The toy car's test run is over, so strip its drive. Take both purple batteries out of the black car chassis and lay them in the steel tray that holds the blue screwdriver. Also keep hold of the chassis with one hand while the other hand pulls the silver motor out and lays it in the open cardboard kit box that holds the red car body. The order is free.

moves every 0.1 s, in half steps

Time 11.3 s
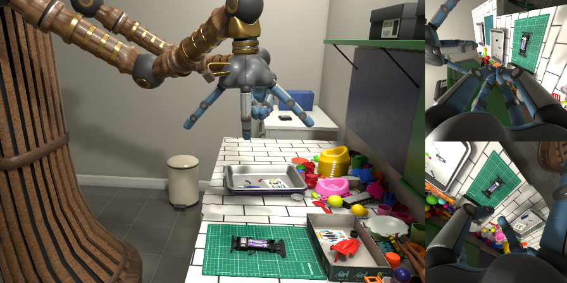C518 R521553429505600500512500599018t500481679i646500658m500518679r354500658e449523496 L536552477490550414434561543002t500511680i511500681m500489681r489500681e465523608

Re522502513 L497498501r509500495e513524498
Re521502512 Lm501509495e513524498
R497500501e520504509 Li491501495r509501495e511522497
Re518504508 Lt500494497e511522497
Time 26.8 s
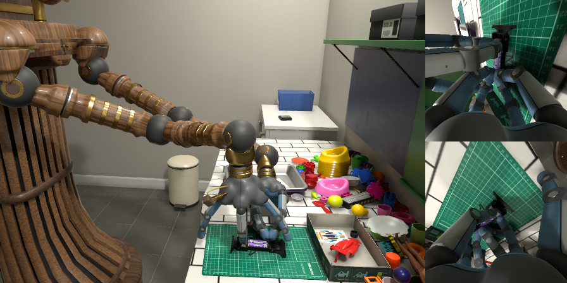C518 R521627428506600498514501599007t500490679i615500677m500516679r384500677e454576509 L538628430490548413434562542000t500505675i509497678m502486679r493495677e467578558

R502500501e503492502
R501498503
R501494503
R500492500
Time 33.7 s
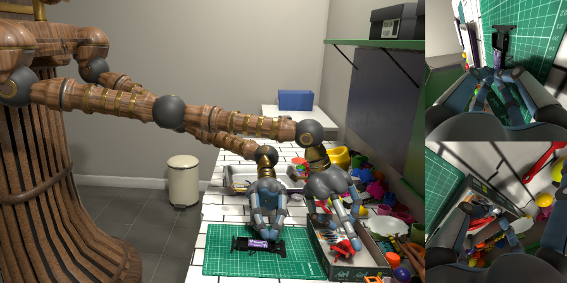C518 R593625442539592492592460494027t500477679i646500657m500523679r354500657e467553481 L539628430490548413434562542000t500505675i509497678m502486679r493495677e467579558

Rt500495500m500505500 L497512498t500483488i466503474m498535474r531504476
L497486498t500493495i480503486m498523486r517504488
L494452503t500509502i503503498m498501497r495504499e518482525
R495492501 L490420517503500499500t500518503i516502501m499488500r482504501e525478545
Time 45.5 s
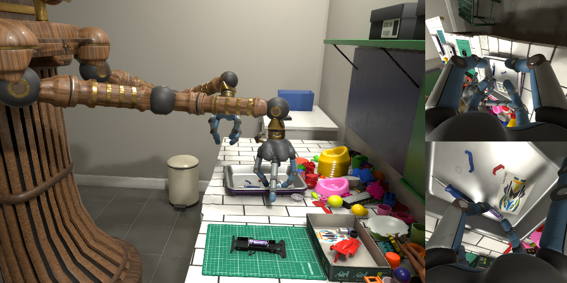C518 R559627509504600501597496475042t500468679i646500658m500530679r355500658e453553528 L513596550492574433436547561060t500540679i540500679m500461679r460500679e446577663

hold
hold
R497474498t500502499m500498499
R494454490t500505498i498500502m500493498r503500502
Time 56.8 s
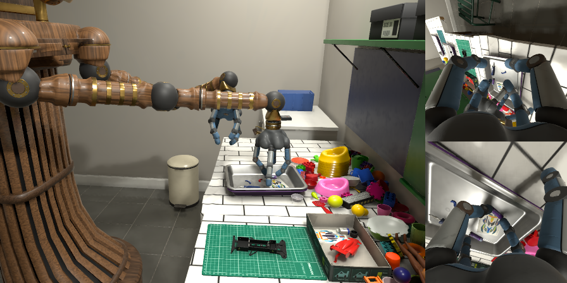C518 R560627536501600496597498475030t500475678i625500672m500525679r374500672e455549526 L513596550492574433436547560060t500540679i540500679m500461679r460500679e446577663

Ri516500489r481500487
R497498498t500494501i510500493r488500490
Rt500496501i507500495r493500494
Rt500497501i505500496
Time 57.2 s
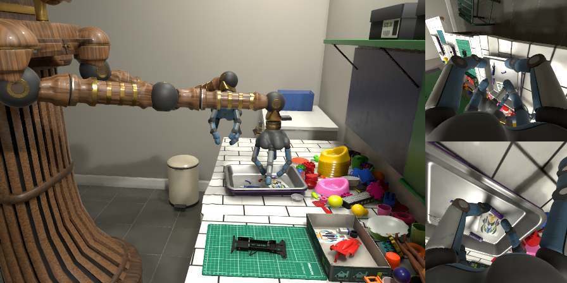C518 R560627536501600496597498475041t500469679i643500660m500530679r356500659e455549526 L513596550492574433436547560060t500540679i540500679m500461679r460500679e446577663

Rt500499501
Rt500501500
Rt500502500i501500499
hold
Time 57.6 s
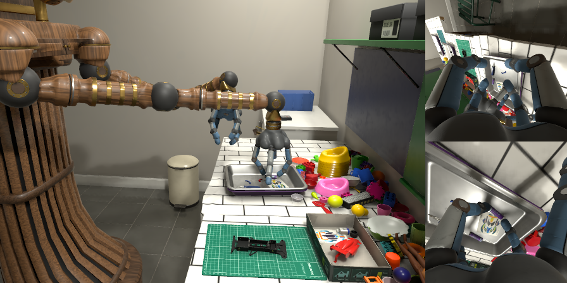C518 R560627536501600496597498475042t500469679i645500658m500530679r354500658e455549526 L513596550492574433436547560060t500540679i540500679m500461679r460500679e446577663

hold
R493496496
hold
hold
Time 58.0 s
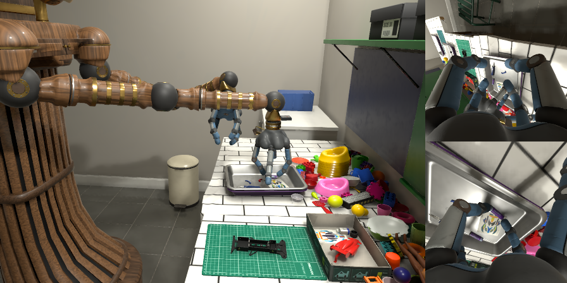C518 R560627536501600496597498475041t500470679i646500657m500530679r354500658e454549527 L513596550492574433436547561060t500540679i540500679m500461679r460500679e446577663

hold
R497478498
R495454497
R493432496
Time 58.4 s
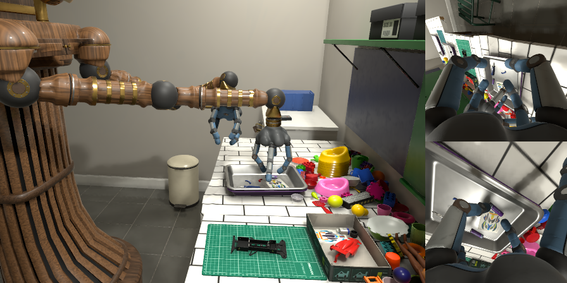C518 R560622536502600496597497474041t500470679i646500657m500530679r354500658e454547528 L513596550492574433436547561060t500540679i540500679m500461679r460500679e446577663

R490422489t500498500m500502500e500462507
R484420468t500492500m500508500e495462516
R478424450t500487500m500513500
R471432434t500483500m500517500
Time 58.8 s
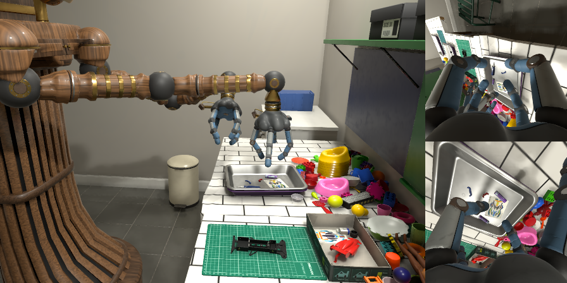C518 R557606530502600497597497475054t500463679i646500657m500536679r354500658e451540535 L513596550492574433436547560060t500540679i540500679m500461679r460500679e446577663

R468440428501500503500t500483500m500519500
R471448432
R475456439m500508500e501482498
R480464451499500502500
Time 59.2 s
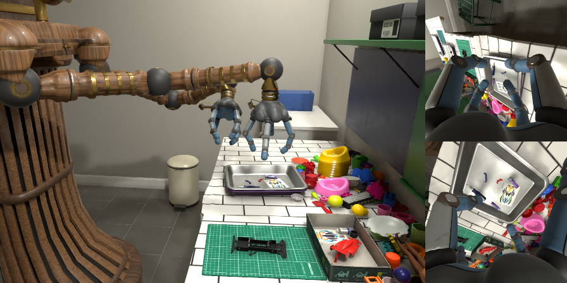C518 R551594516502600498597498475089t500446679i646500657m500554679r354500658e448537539 L513596550492574433436547561060t500540679i540500679m500461679r460500679e446577663

R483472462
R487482471
R491486481
R494490490500500500500
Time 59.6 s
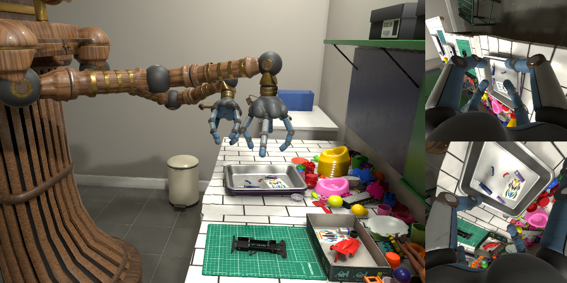C518 R548590510501600498597498475090t500446679i646500657m500555679r354500658e448535539 L513596550492574433436547560060t500540679i540500679m500461679r460500679e446577663

R496496495
hold
hold
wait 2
R499498497
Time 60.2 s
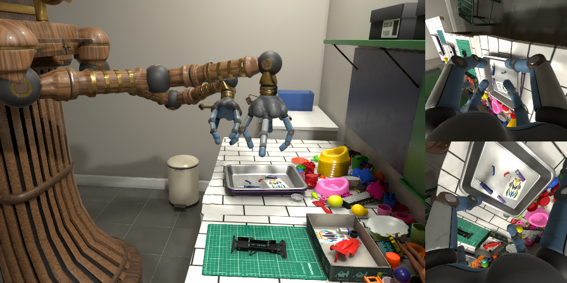C518 R548590509501600498597498475090t500446679i646500657m500555679r354500658e448535539 L513596550492574433436547561060t500540679i540500679m500461679r460500679e446577663

R501498498
hold
hold
hold
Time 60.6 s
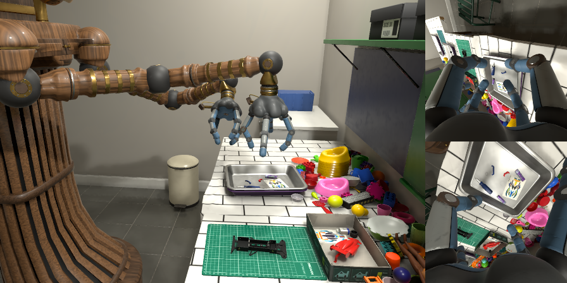C518 R549590509501600498597498475090t500446679i646500657m500555679r354500658e448535539 L513596550492574433436547560060t500540679i540500679m500461679r460500679e446577663

hold
hold
hold
hold
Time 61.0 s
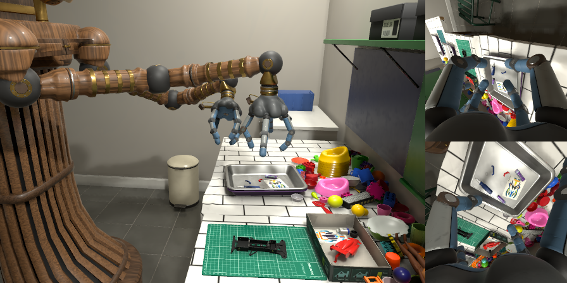C518 R549590509501600498597498475090t500446679i646500657m500555679r354500658e448535539 L513596550492574433436547560060t500540679i540500679m500461679r460500679e446577663

hold
hold
hold
hold
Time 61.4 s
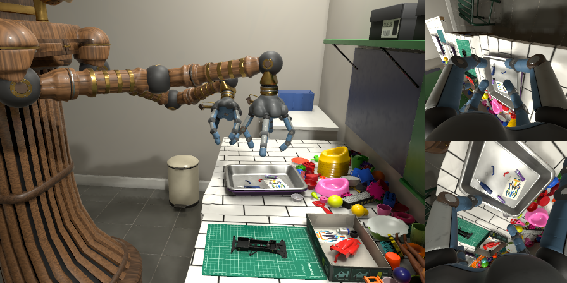C518 R549590509501600498597498475090t500446679i646500657m500555679r354500658e448535539 L513596550492574433436547560060t500540679i540500679m500461679r460500679e446577663

done
